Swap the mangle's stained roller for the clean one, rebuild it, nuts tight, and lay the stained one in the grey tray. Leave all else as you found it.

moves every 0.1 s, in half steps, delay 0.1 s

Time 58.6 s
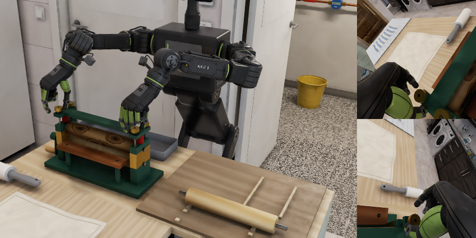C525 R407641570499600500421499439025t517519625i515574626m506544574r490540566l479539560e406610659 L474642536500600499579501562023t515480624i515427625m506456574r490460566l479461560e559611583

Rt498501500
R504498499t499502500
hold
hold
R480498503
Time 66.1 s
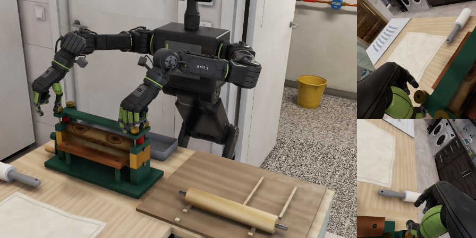C525 R404641564500600500421500439019t518525624i515574626m506544574r490540566l479539560e411610654 L474642536500600500579500562023t515480624i515427625m506456574r490460566l479461560e559612583

R514498546t498495500
R504498532t497496500
Rt498499500
Rt499501500
hold
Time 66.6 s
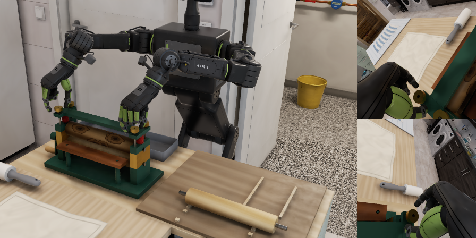C525 R406641571500600500421500439025t516518624i515574626m506544574r490540566l479539560e407611658 L473642536500600499579500562023t515480624i515427625m506456574r490460566l479461560e559612583

hold
hold
R481498505
R462500503e495496505
R457500494
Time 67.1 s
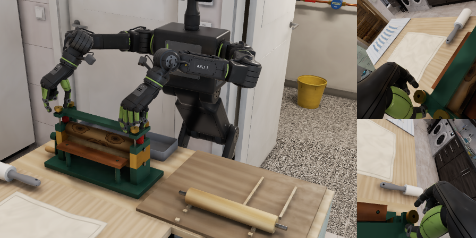C525 R404641571500600500421500439025t515519625i515574626m506544574r490540566l479539560e406611659 L474642536500600499579500562023t515480624i515427625m506456574r490460566l479461560e559612583

R467498482t500504500
R484500469t502506500
R504498466t503504500
R524498473
R536496487t504499500
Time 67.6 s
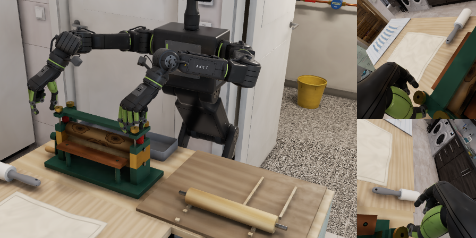C525 R398642564500600501421500439019t513524624i515574626m506544574r490540566l479539560e411610654 L473642536500600500579500562023t515480624i515427625m506456574r490460566l479461560e559612583

R538498505t503496500
R534498522t501494501
R519498534t498493501
R501498537t496494501
R483498529t495497500
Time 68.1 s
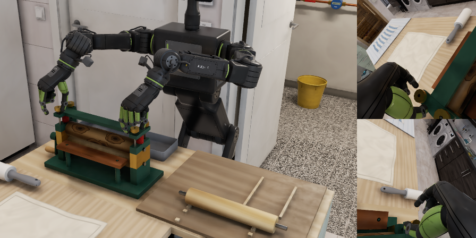C525 R406641567499600500421499439025t519519625i515574626m506544574r490540566l479539560e408611657 L474642536500600499579501562023t515480624i515427625m506456574r490460566l479461560e559612583

R469498518t496500500
R467500500t497503499
R471500483t499505499
R486498470t501505499
R504496468
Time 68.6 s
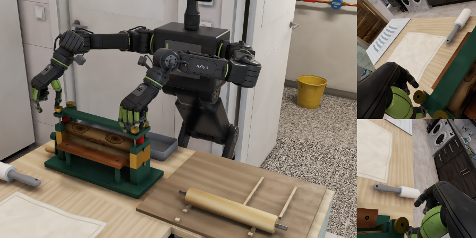C525 R398642568500600500421500439025t511518624i515574626m506544574r490540566l479539560e408611657 L473642536500600499579500562023t515480624i515427625m506456574r490460566l479461560e559612583

R522496474t504502500
R535496485t505499501
R540498504e505494497
R536498522t503493502
R519498536t499492502
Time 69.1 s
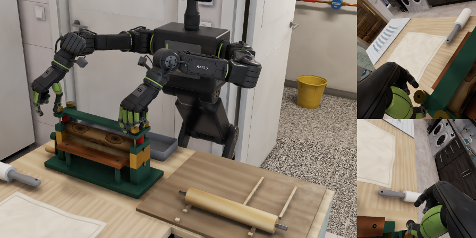C525 R404641564500600500421500439018t518525624i515574626m506544574r490540566l479539560e411610654 L474642536500600500579500562023t515480624i515427625m506456574r490460566l479461560e559612583

R501498539t498494501
R481500532t497497500
R467500518t497500499
R465500499t497502499
R471498483t499504499
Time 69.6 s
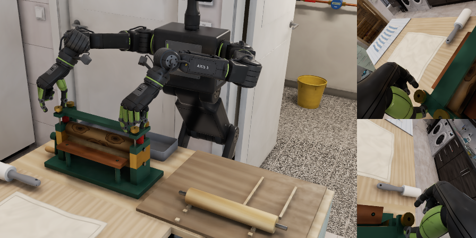C525 R401641571500600500421500439029t514514625i515574626m506544574r490540566l479539560e406611659 L474642536500600499579501562023t515480624i515427625m506456574r490460566l479461560e559612583

R486498470t501506500
R504498468
R524496473t504503500
R536496487t505500500
R538498505
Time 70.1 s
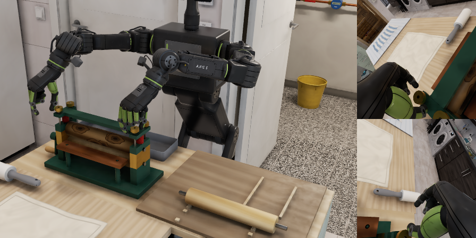C525 R400641563500600500421500439019t514525624i515574626m506544574r490540566l479539560e412610653 L473642536500600500579500562023t515480624i515427625m506456574r490460566l479461560e559612583

R536498522t502494501
R521498536t499492501
R501498539t497493501
R481498532e481498521
R469498518t496500500e487496516
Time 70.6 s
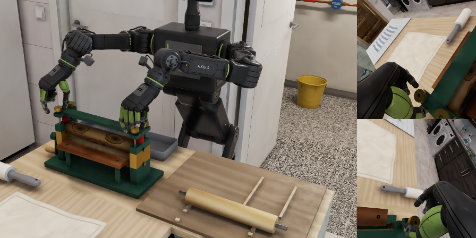C525 R405641569499600500421499439027t517517625i515574626m506544574r490540566l479539560e407611658 L474642536500600499579501562023t515480624i515427625m506456574r490460566l479461560e559612583

R467498498
R471500483t499505500
R486498470
R502498468t503504500
R522496474t504503500
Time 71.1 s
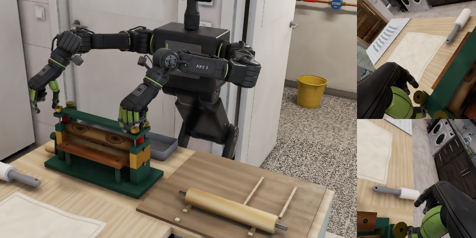C525 R397642566500600501421500439023t511520624i515574626m506544574r490540566l479539560e410610655 L473642536500600499579500562023t515480624i515427625m506456574r490460566l479461560e559612583

R536496487t505500500
R539496507t503497500
R534498522
R519500534t499493501
R501498539t497494501
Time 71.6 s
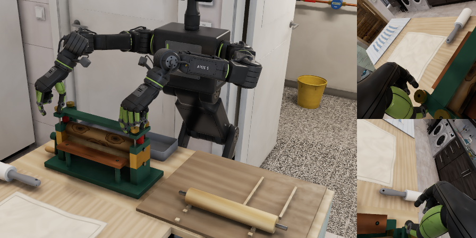C525 R405641565499600500421500439021t519523624i515574626m506544574r490540566l479539560e409610655 L474642536500600500579500562023t515480624i515427625m506456574r490460566l479461560e559612583

R481498532t496496501
R469500518t496499500
R467500500t497503500
R469498483t499505499
R484498471t501506499e524492473
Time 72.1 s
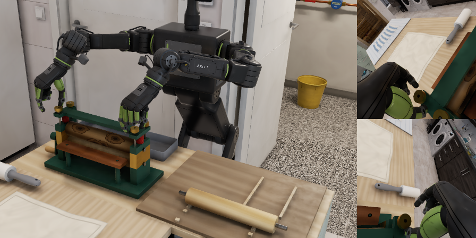C525 R399641570500600500421500439028t512516625i515574626m506544574r490540566l479539560e407611658 L473642536500600499579500562023t515480624i515427625m506456574r490460566l479461560e559612583

R504498468t503505499
R523496476t504503500
R534496487
R538496505t504496501
R538498521t502493501
